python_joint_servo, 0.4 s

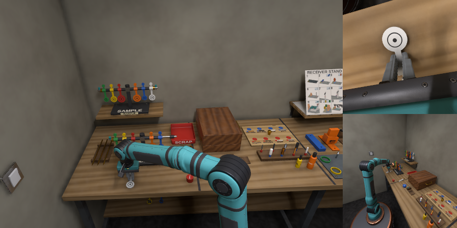R joints -24 4 104 -4 69 55, 646 243 18, 7 -4 -100, 50 87 0, 12. Base. Camera -215 454 939, 74 -42 -52, -51 -86 -4
arm.servo_j([-0.417, 0.066, 1.819, -0.071, 1.204, 0.962])
arm.gripper.move(0.012)
base.move(0.000, 0.000, 0.000)

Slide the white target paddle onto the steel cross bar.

arm.servo_j([-0.409, -0.018, 1.862, -0.180, 1.170, 0.980])
arm.gripper.move(0.000)
